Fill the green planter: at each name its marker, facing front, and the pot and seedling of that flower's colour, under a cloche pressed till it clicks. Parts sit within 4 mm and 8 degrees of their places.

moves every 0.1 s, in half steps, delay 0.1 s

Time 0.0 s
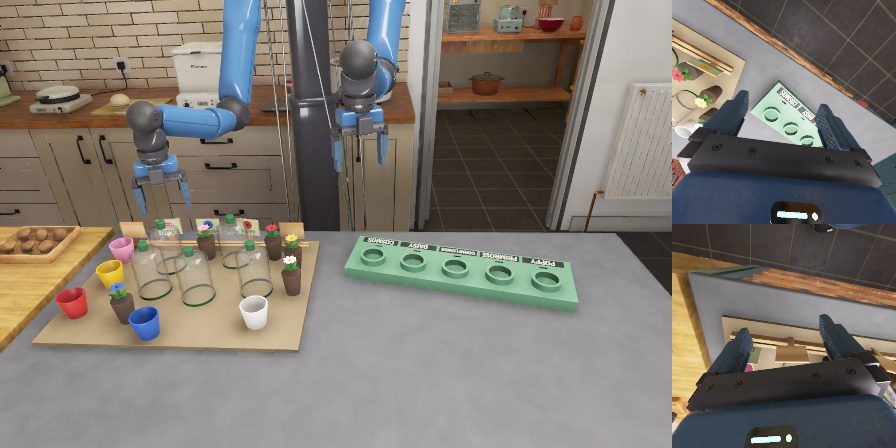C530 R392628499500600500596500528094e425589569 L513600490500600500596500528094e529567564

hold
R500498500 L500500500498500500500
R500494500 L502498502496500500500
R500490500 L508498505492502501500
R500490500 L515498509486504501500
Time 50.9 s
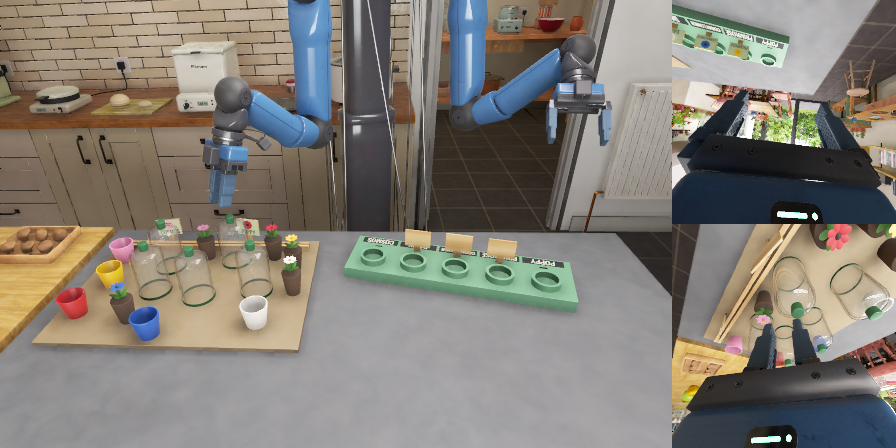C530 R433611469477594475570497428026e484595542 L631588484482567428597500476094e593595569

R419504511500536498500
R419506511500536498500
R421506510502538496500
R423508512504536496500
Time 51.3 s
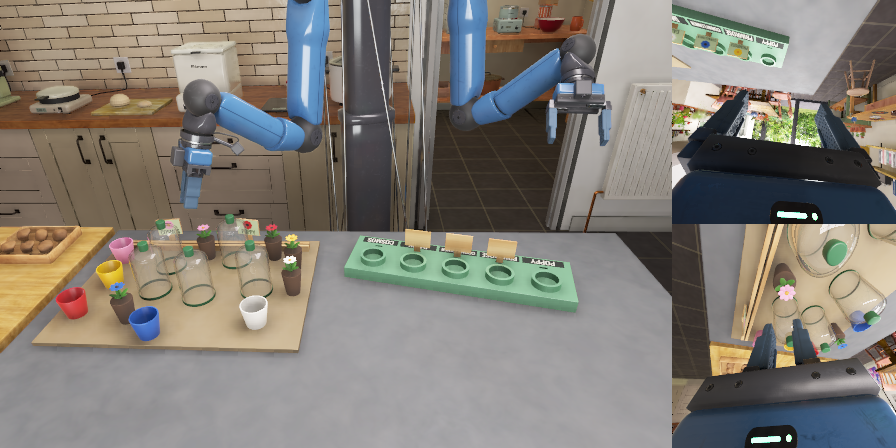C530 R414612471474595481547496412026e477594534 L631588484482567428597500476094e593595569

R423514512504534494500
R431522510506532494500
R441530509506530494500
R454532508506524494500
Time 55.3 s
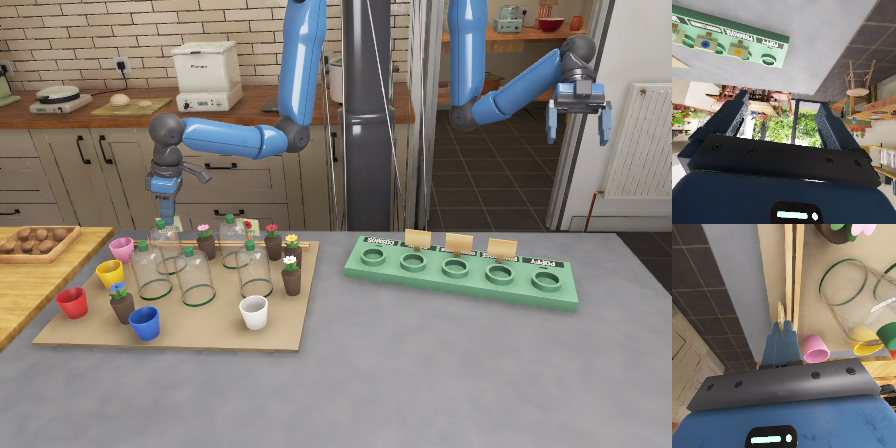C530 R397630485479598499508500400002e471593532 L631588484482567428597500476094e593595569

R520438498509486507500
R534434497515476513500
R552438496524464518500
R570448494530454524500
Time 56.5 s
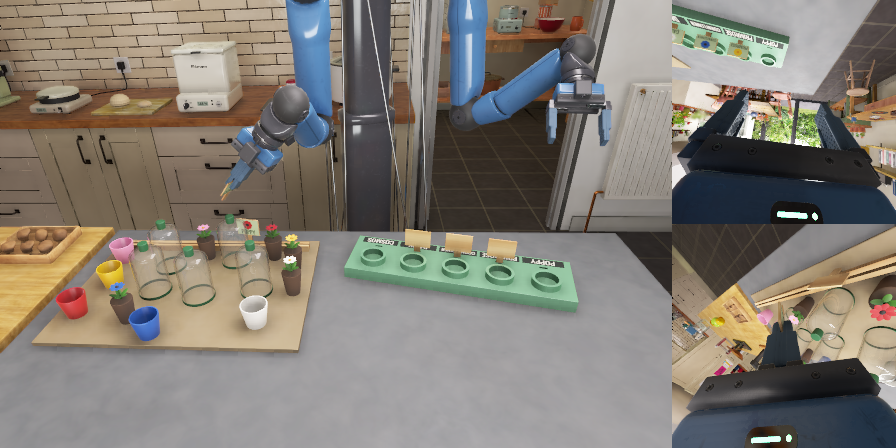C530 R443605479435576502572562470002e485595549 L631588484482567428597500476094e593595569

R609522481513438483500
R611528479512436475500
R613532481512436469500
R615536483513436467500
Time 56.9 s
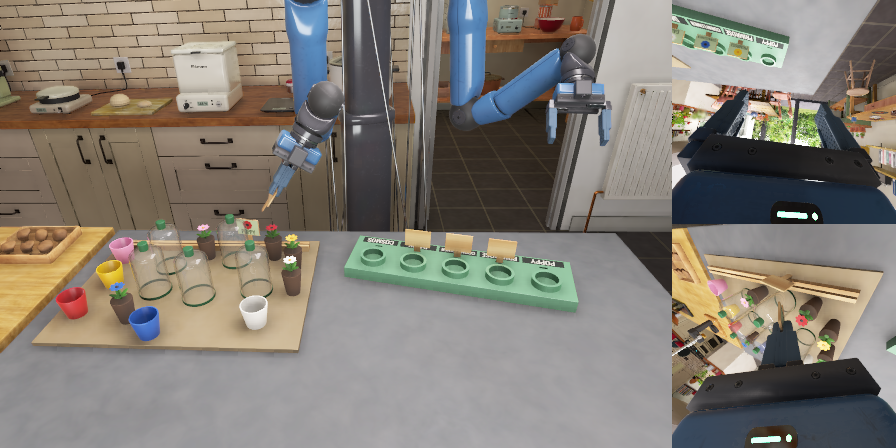C530 R467609475449584481583553514002e482594557 L631588484482567428597500476094e593595569

R617536483513436467500
R617534485515436467500
R617532487517436467500
R615532489518434469500
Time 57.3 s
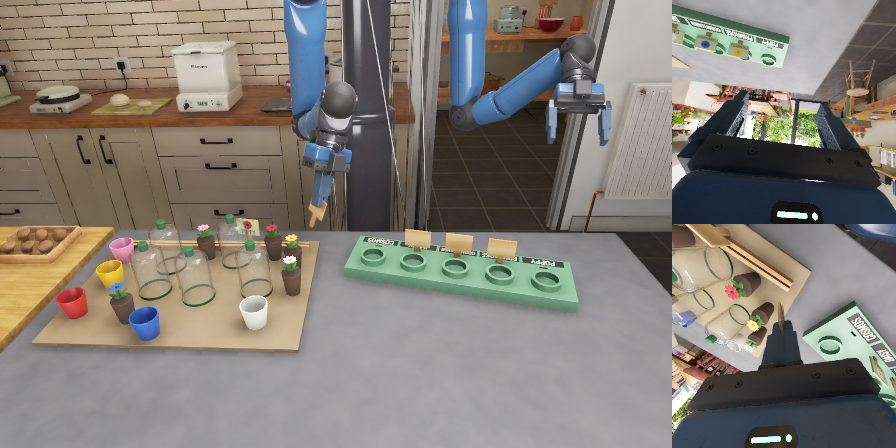C530 R492616472482595475576530558002e481594557 L631587484482567428597500476094e593595569

R612532491518436470500
R604530494518442472500
R586524495516450477500
R566518495513462481500
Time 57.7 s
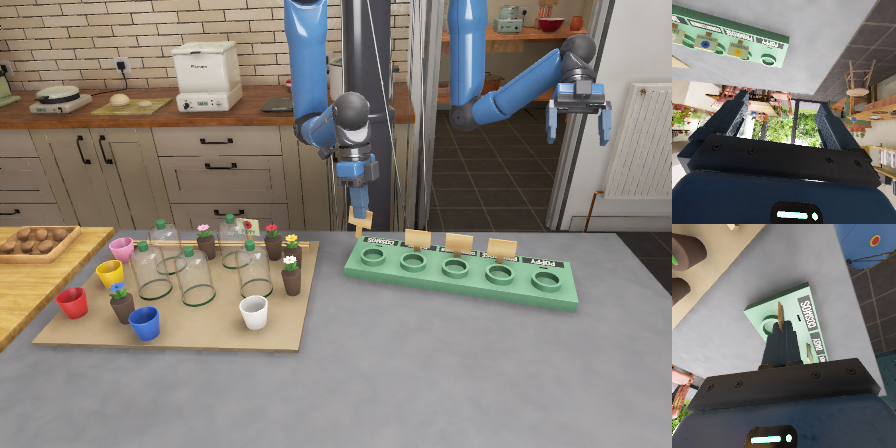C530 R515623471510598486545508589002e482595550 L631588484482567428597500476094e593595569

R544514497507476487500
R524508498504486494500
R510504501
R502500502502498498500
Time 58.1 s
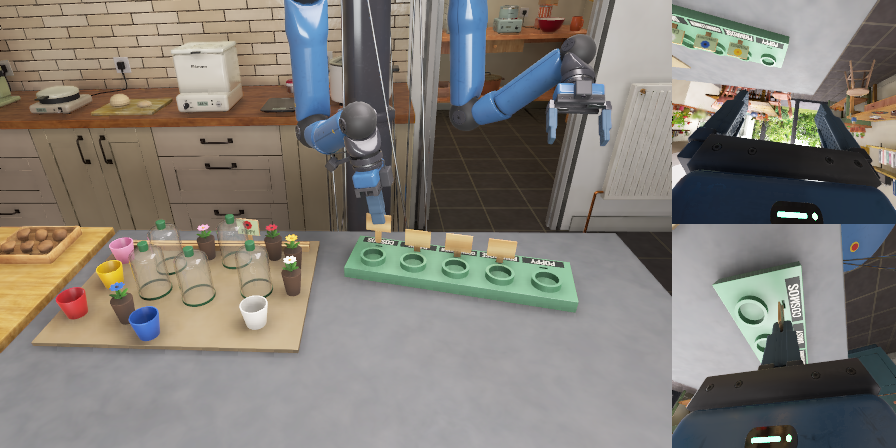C530 R523626470519598493530501596002e484595544 L631588484482567428597500476094e593595569

hold
hold
hold
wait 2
R500504500498500500500
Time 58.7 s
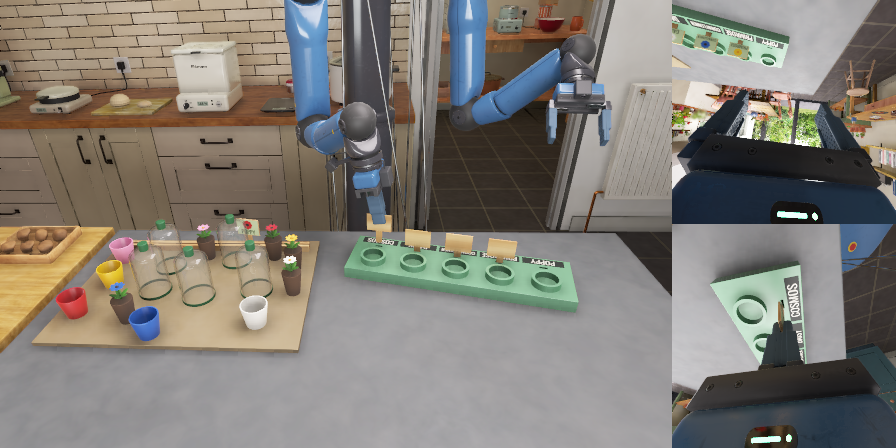C530 R523626470520598494529500596002e484595544 L631588484482567428597500476094e593595569

R500510500
R500510502498500502500
R500510502
R500512502
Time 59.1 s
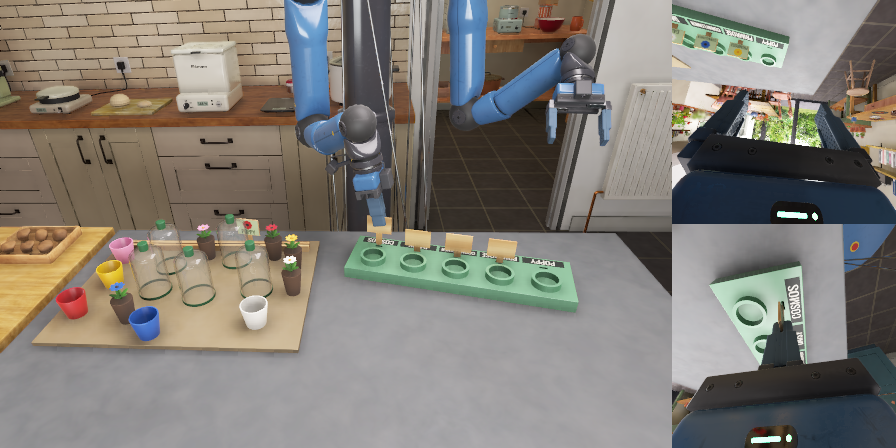C530 R523627470519598493529501596002e484595545 L631588484482567428597500476094e593595569

R500512500
hold
hold
hold
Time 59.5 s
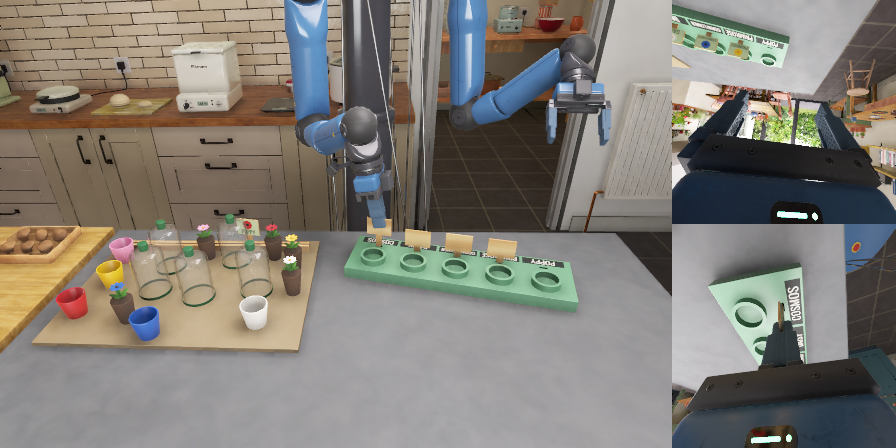C530 R523628470519598492529502596002e484595545 L631587484482567428597500476094e593595569

hold
hold
R500504500
R500502502500502500500
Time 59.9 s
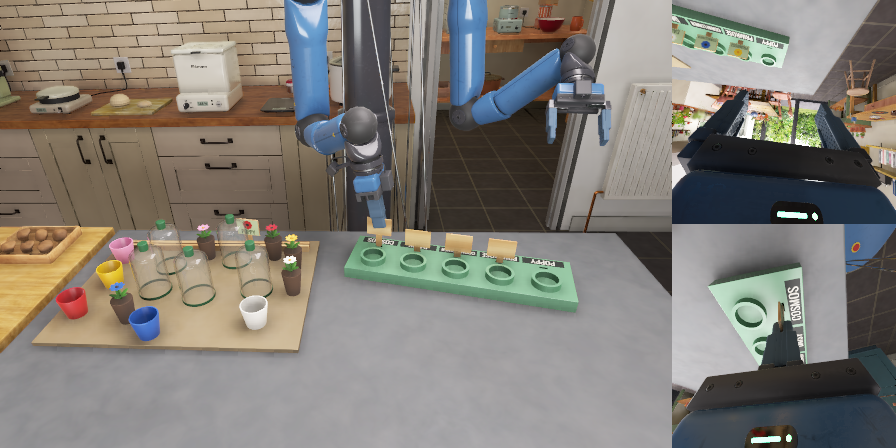C530 R523628470519598493529501596002e484595545 L631588484482567428597500476094e593595569

hold
R500502504
R502502506
R502502506
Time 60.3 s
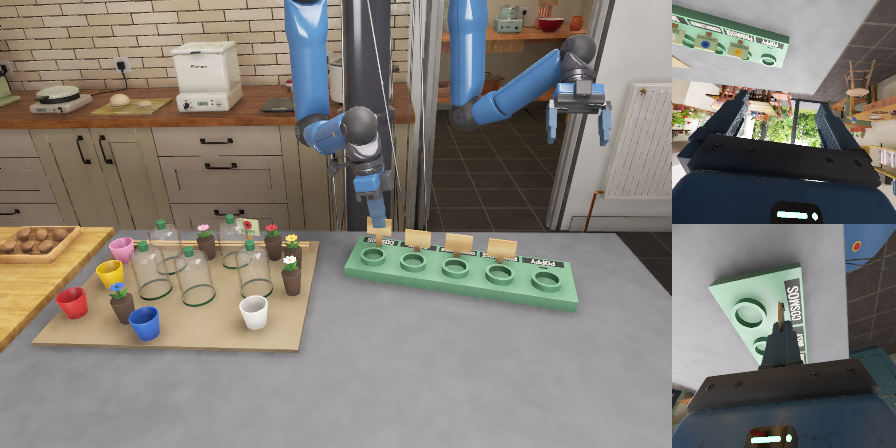C530 R523628471519598492530502595002e484595546 L631588484482567428597500476094e593595569

R500504502
R500506500
R500504500
hold
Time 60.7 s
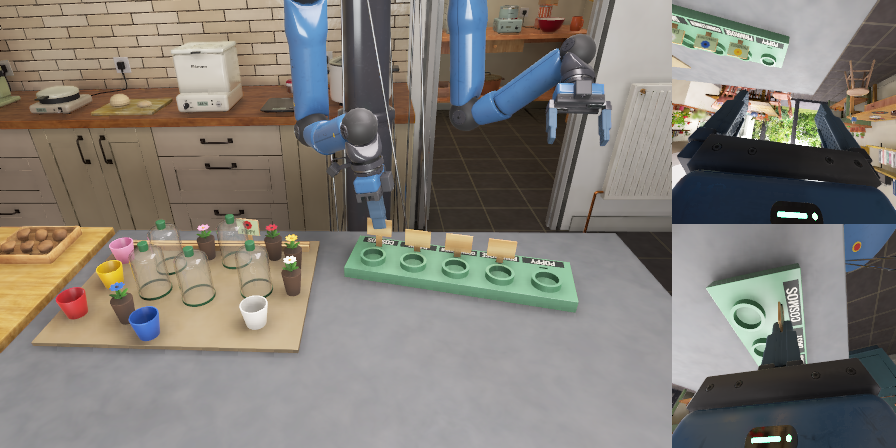C530 R523629471519598492530502595002e483595546 L631587484482567428597500476094e593595569

R500500500
hold
hold
R500506500
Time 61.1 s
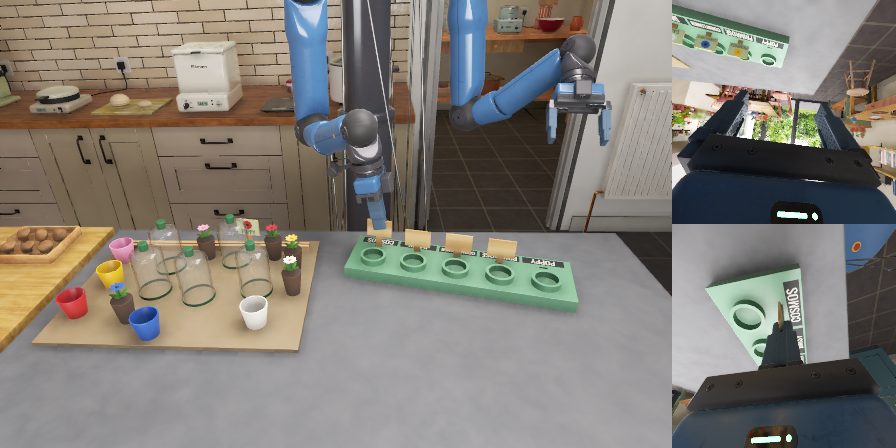C530 R523630471519598492530502595002e484595546 L631587484482567428597500476094e593595569

R500514500
R500514500
R500510500
R500508500
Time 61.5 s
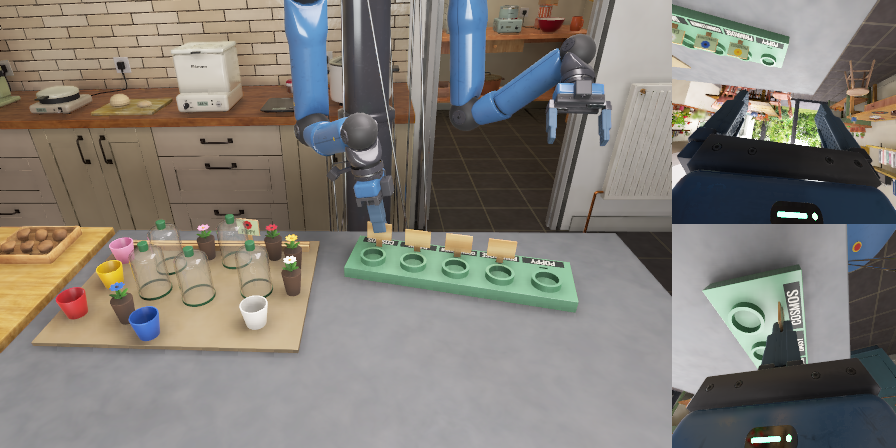C530 R524632471519598492530502595002e483595547 L631588484482567428597500476094e593595569

hold
hold
R500502500500500500521
hold
hold
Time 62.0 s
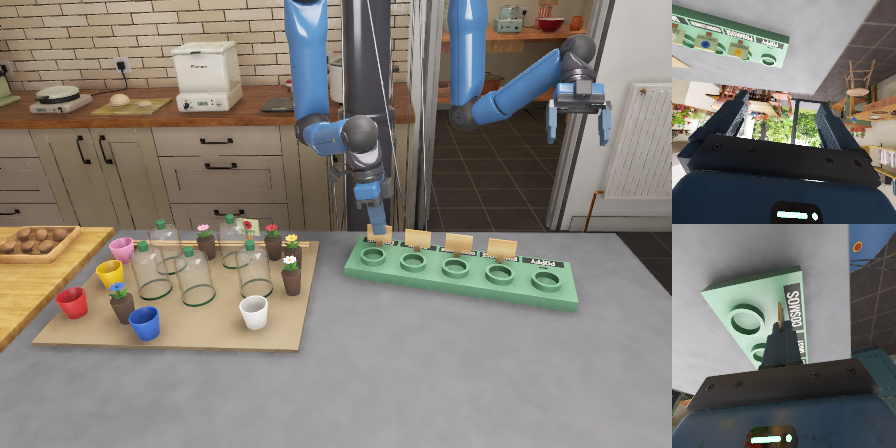C530 R524633471519598492530502595002e483595547 L631587484482567428597500476094e593595569

hold
hold
hold
hold
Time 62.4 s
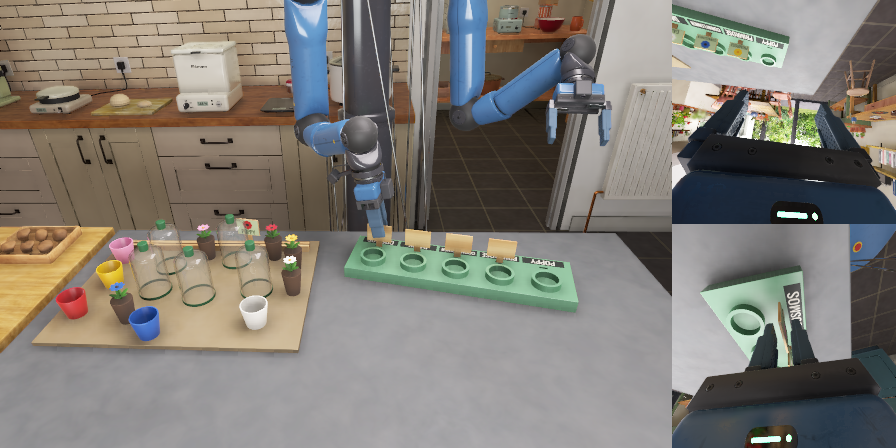C530 R524633471519598493530501595023e483595547 L631588484482567428597500476094e593595569

hold
hold
R500492500e500494500 L500494500e500494500
R500480500e500482500 L500482500e500482500
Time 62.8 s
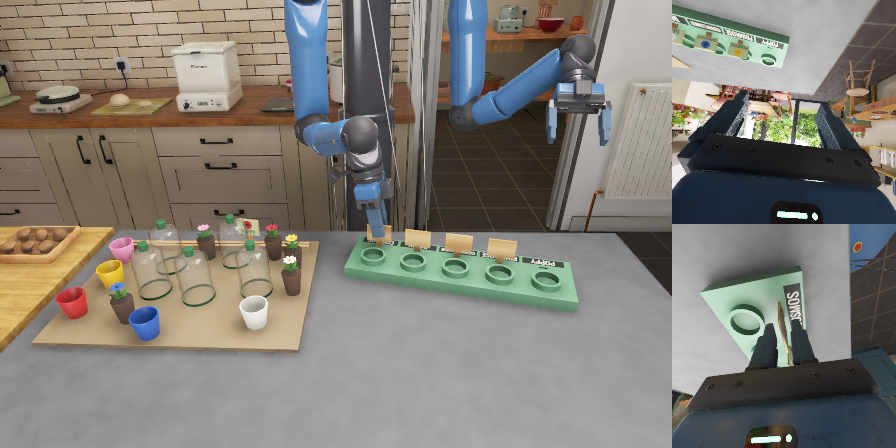C530 R524633471519598493530501595023e483595547 L631587484482567428597500476094e593595569

R500474500e500472500 L500472500e500472500
R500478500e500474500 L500476500e498474500
R498488500
hold
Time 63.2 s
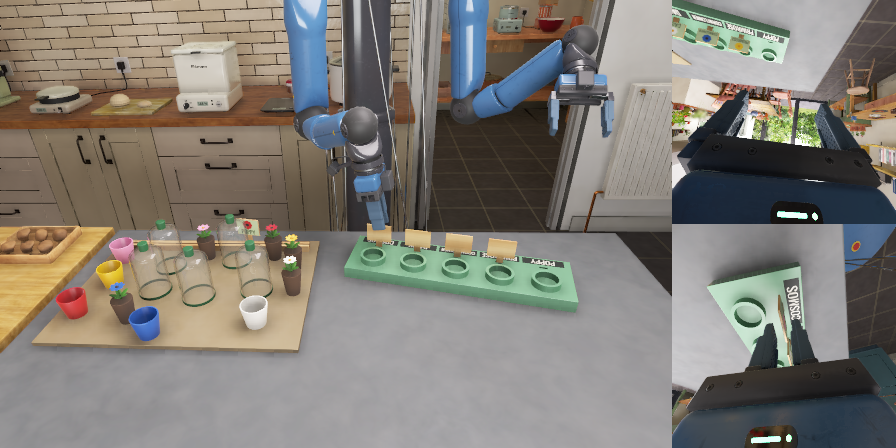C530 R524628471519598492530502595023e483590547 L631582484482567428597500476094e593590569

R500500500 L500498500
hold
hold
hold
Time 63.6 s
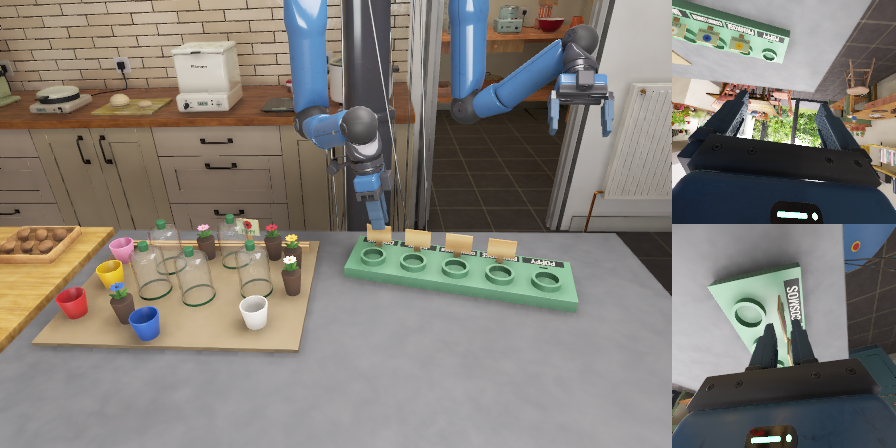C530 R523628471519598493530501595023e483590547 L631582484482567428597500476094e593590569

hold
hold
R496494502
R490490503
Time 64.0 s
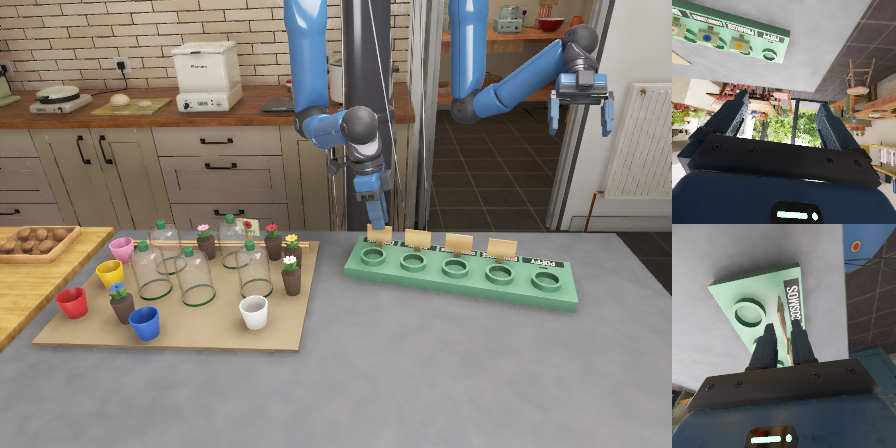C530 R523628471519598492530501595023e483590547 L631582484482567428597500476094e593590569

R476486506500500504500
R461484509502498506500
R439482513503498510500
R421484518503500514503
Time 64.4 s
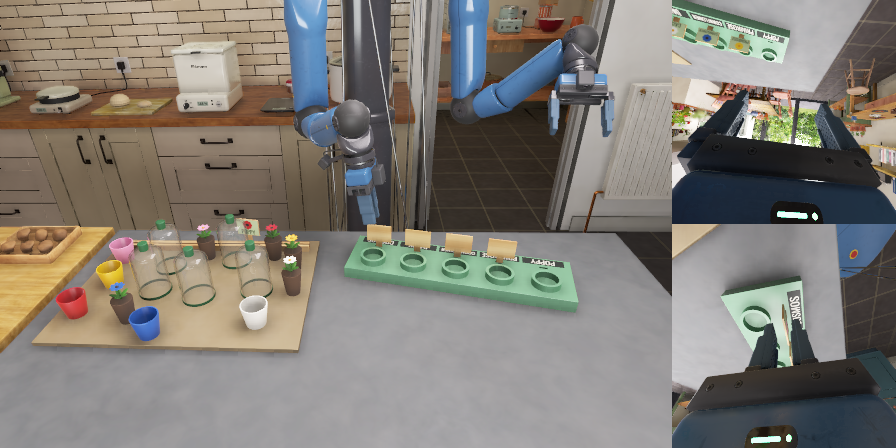C530 R517625472516598494529501596023e483590548 L631582484482567428597500476094e593590569

R407490521502500520500
R397496522500500528500
R393498521501500534500
R389498523503500538500
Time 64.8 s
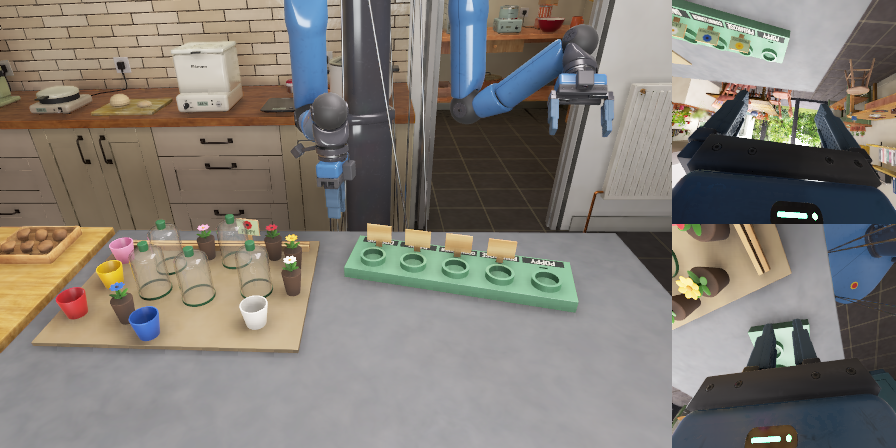C530 R496623477500600494529506596026e483589554 L631582484482567428597500476094e593590569

R389498523507500540500
R390498525511502537500
R394500525514502527500
R398500524515500517500
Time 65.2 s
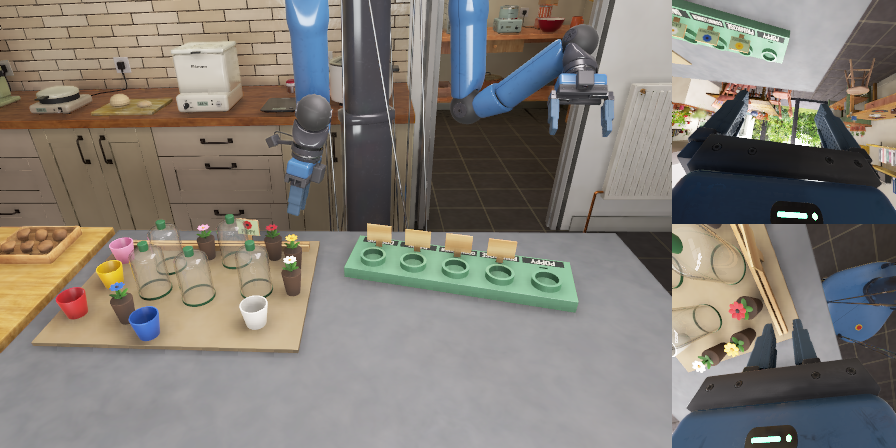C530 R472622482474597501527507596026e484589558 L631582484482567428597500476094e593590569

R406500524510500503500
R415500521505500490500
R433500515501500486500
R451500510497500486500
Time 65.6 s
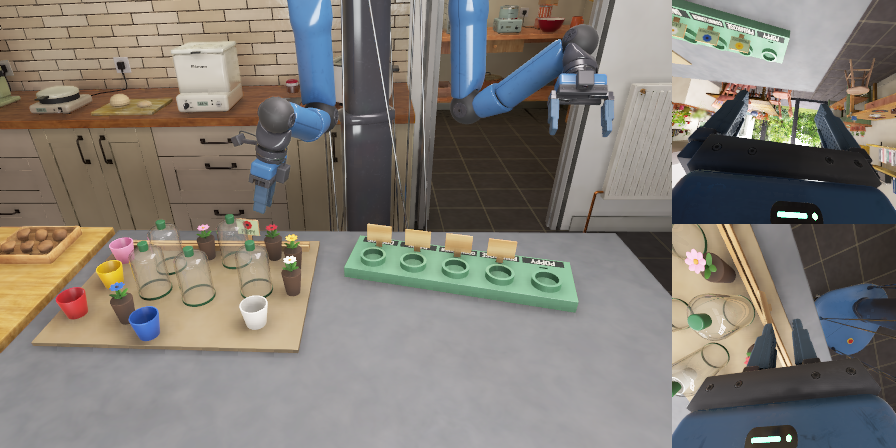C530 R452623487476597507527500596026e488589557 L631582484482567428597500476094e593590569

R468500505495500488500
R482500501497500492500
hold
hold
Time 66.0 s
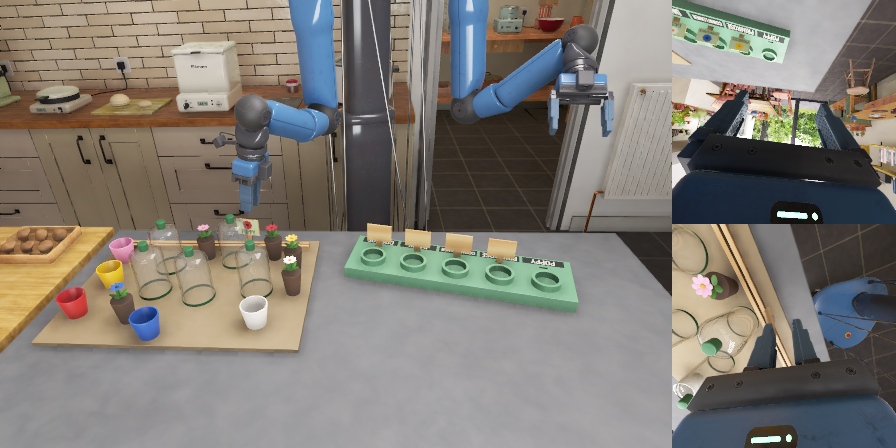C530 R446623488484599505527500596026e490589553 L631582484482567428597500476094e593590569

hold
hold
hold
R498500494
R497502488500498500500
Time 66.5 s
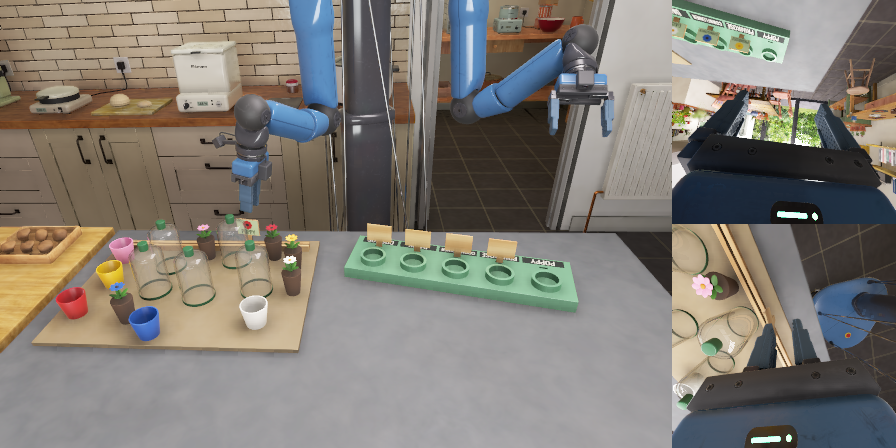C530 R446623488483599505527500596026e490589553 L631582484482567428597500476094e593590569

R497504482500496500500
R496506478500496500500
R494508478498496500500
R497514484
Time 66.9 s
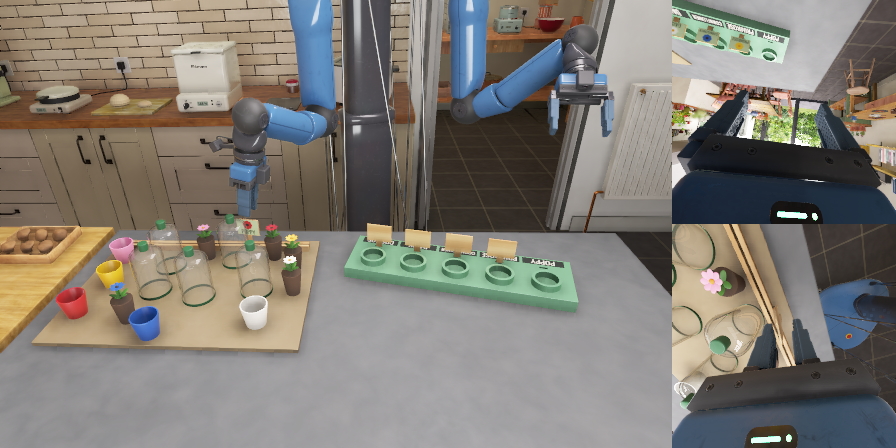C530 R446624484483598504525500597026e488590550 L631582484482567428597500476094e593590569

R497522492500498500500
R500530496
R500528498
R500524500500500500474
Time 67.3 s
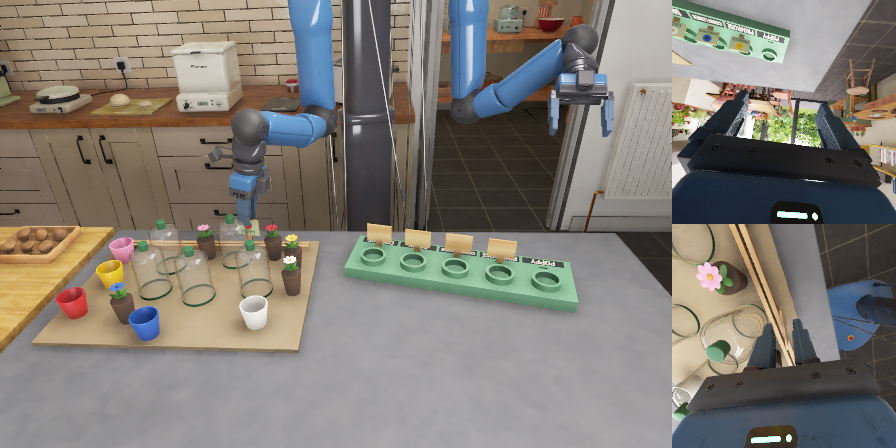C530 R445629482483599504524500597026e488590550 L631582484482567428597500476094e593590569

R500514502
R500506500
R500502500
hold
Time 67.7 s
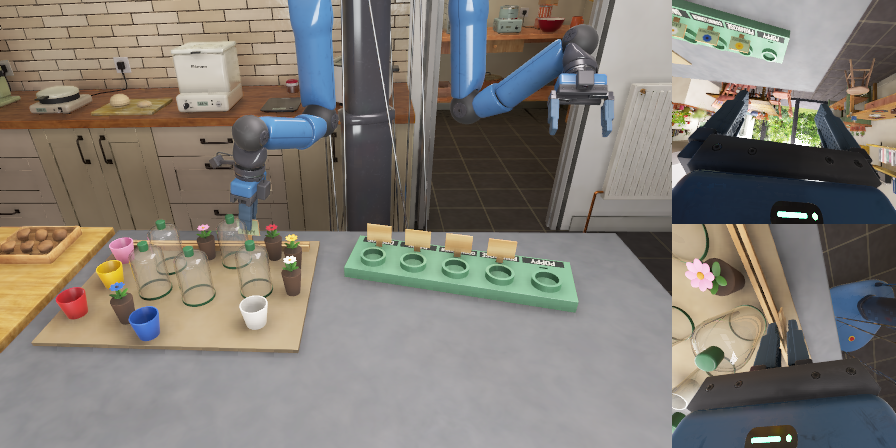C530 R445632482483599504524500597007e488590550 L631582484482567428597500476094e593590569

hold
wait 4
R500496500
R500490500
R500484500
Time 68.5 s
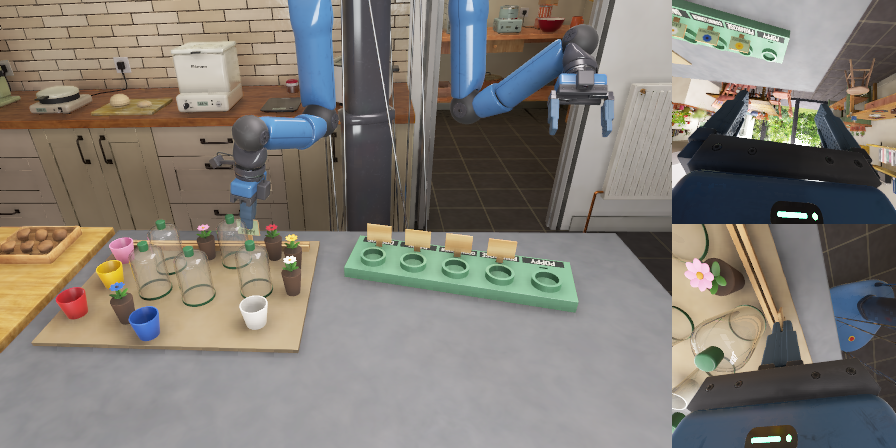C530 R445632482483599504524500597002e488590550 L631582484482567428597500476094e593590569

R500478500498500502500
R500468498494502504500
R502458498489504507500
R511448493483508507500
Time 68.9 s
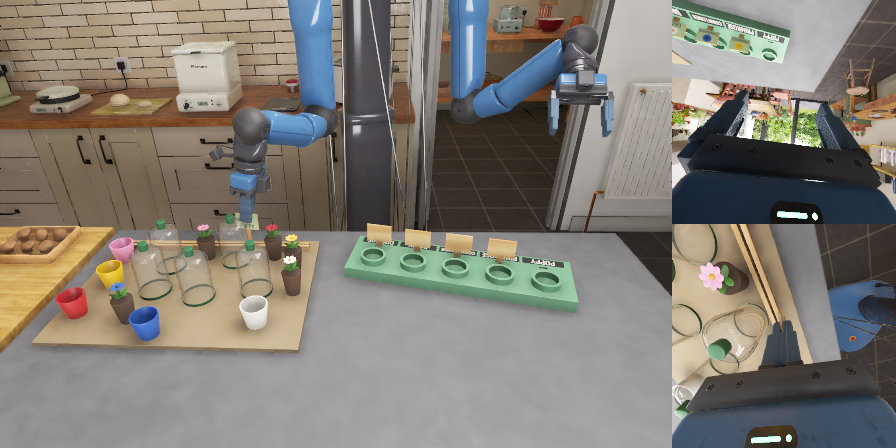C530 R445627482482598502524502597002e488590551 L631582484482567428597500476094e593590569

R525440488477514510500 L500500502
R545438484470526506500
R563442479466536501500
R582456475465544491500
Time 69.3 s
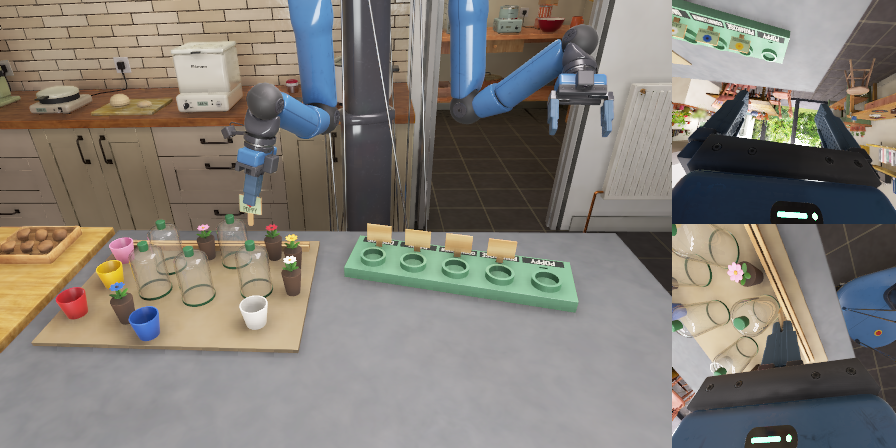C530 R451614479475596488535521591002e489589556 L631583484482567428597500476094e593590569

R596472472466548479500
R606486471471552468500
R612496471477552460500
R614500473484552455500
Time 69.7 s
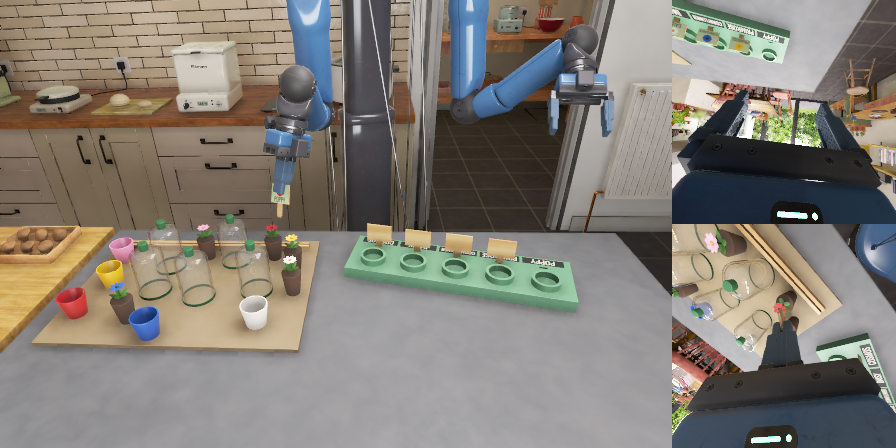C530 R471607474480594473568533565002e485588561 L631582484482567428597500476094e593590569

R614500475490550453500
R616500475496550450500
R616500475504550450500
R616500475510550453500
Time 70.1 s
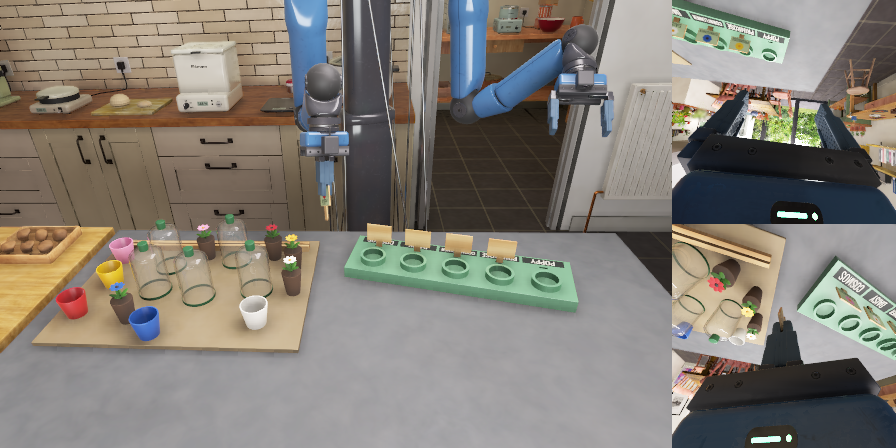C530 R496607468500595468595510531002e482589556 L631582484482567428597500476094e593590569

R614500475517550457500
R615500477521552460500
R615500479525552464500
R613500479528554468500
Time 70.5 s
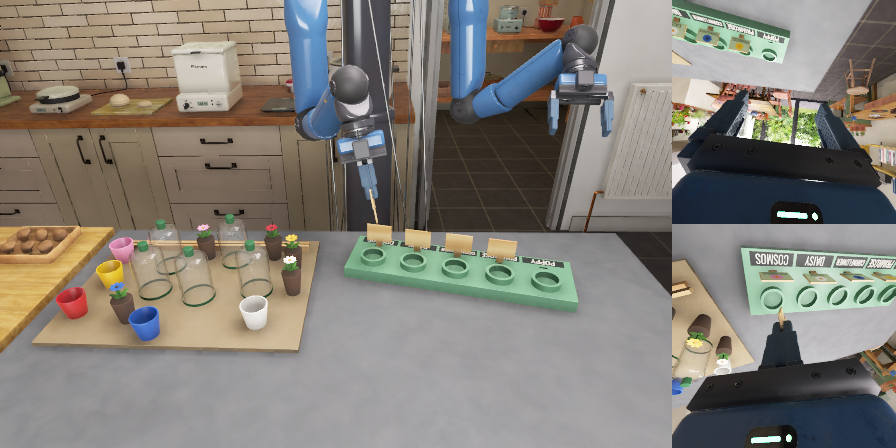C530 R521607463520595474597477491002e485590543 L631582484482567428597500476094e593590569

R611498477530554474500
R611498477530554480500
R609500477529556484500
R608500475529558486500
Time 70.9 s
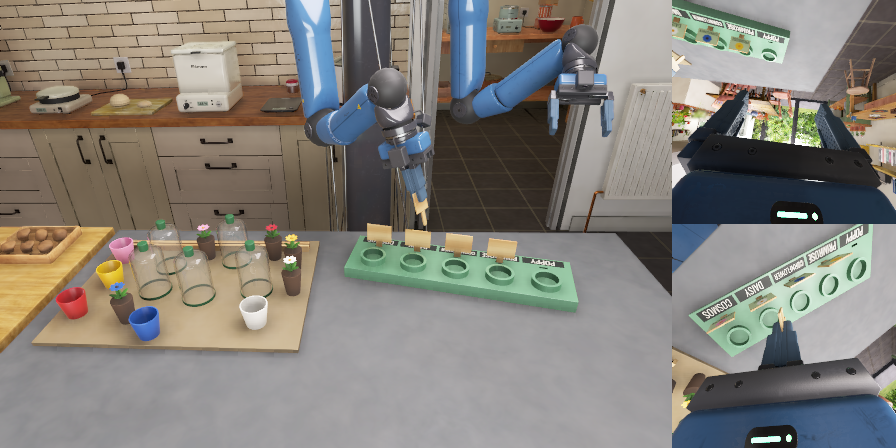C530 R546607458530594484578467448002e493589529 L631582484482567428597500476094e593590569

R608498475527558490500
R608498475526560494500
R608500475524560496500
R606500473522560498500
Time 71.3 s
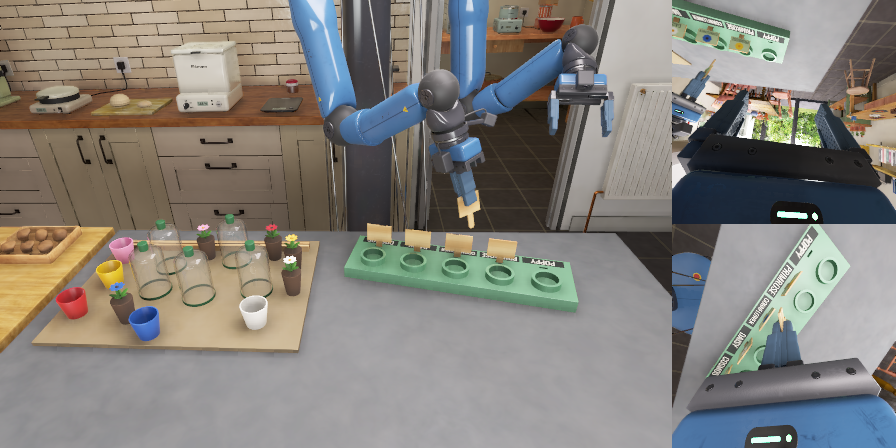C530 R570607453531595490545477414002e506583516 L631582484483567428597500476094e593590569

R602504474520560500500
R596516476518558503500
R587530479516552505500
R573546482513544507500
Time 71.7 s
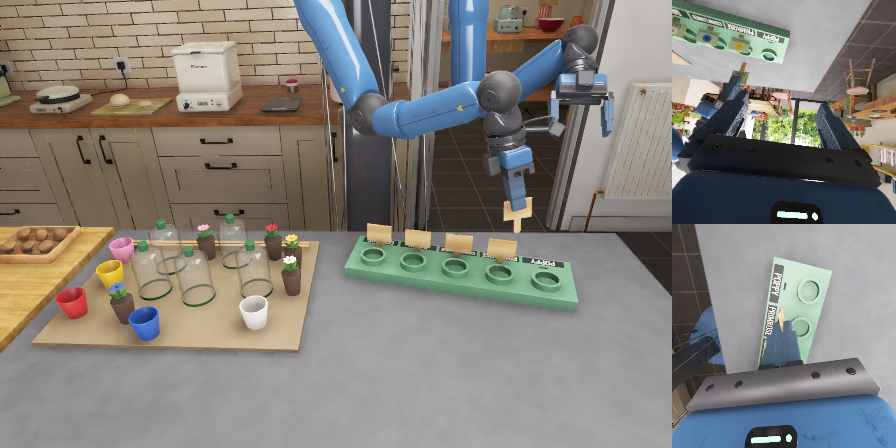C530 R592609448526596492502492400002e522574507 L631583484482567428597500476094e593590569

R559556483511536507500
R539558487507526507500
R525552492504516506500
R512538495502510504500
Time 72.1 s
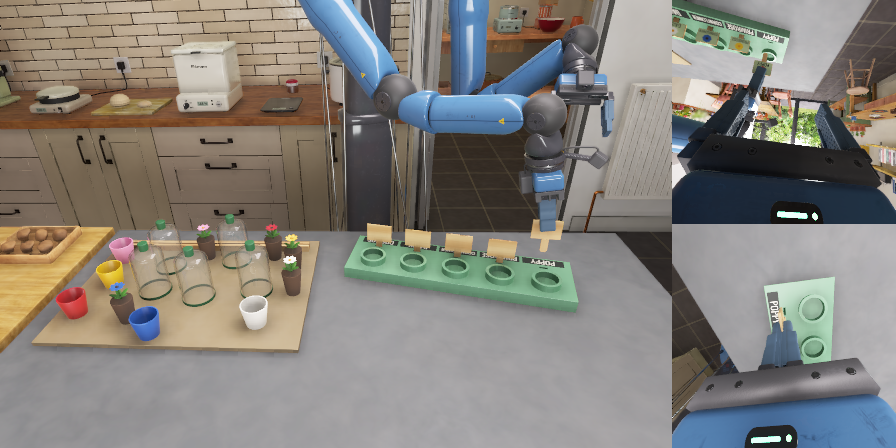C530 R606620445518598494475499403002e534563501 L631583484482567428597500476094e593590569

R504520498
R500508500
hold
hold
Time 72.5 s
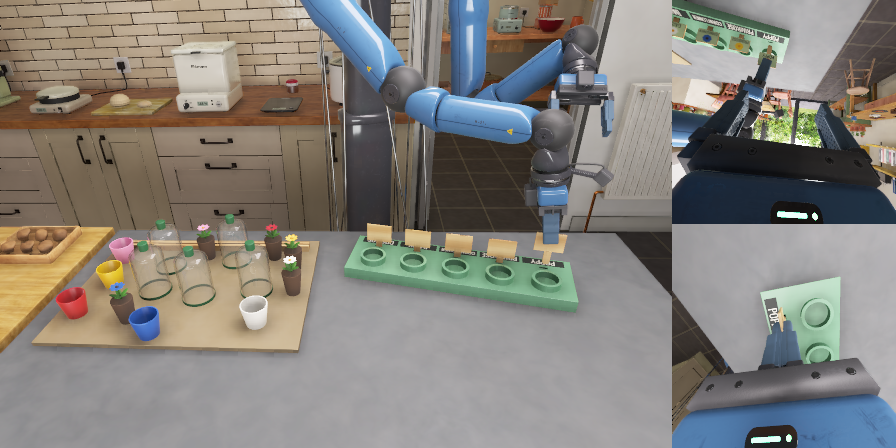C530 R607626444517598495471500404002e537559499 L631583484482567428597500476094e593590569

hold
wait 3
R500504500502500500500
R500508500504500500500
R498510498
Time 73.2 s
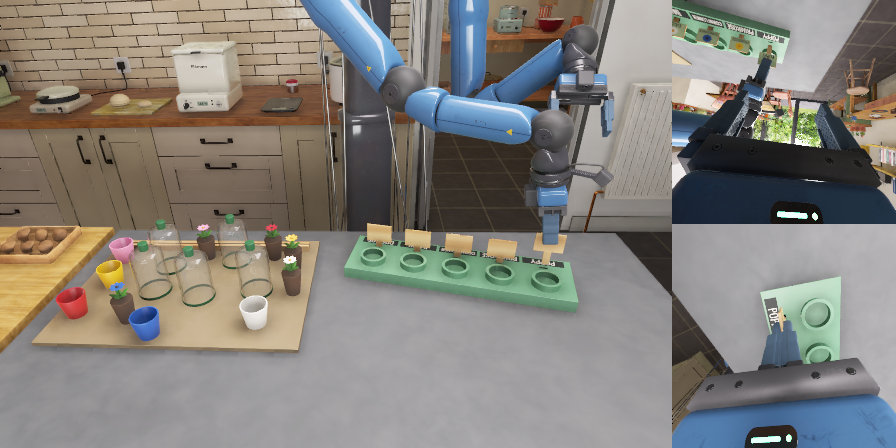C530 R607626444517599495471500404002e537559499 L631582484482567428597500476094e593590569

R498510498
R500510500
R500510500
R500506500
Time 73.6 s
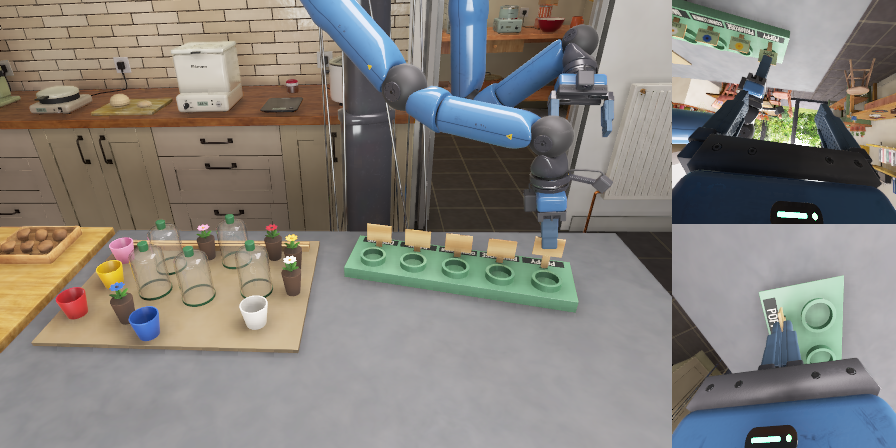C530 R607629444517599497471502404002e538558498 L631583484482567428597500476094e593590569

hold
hold
R500506502
R500514502
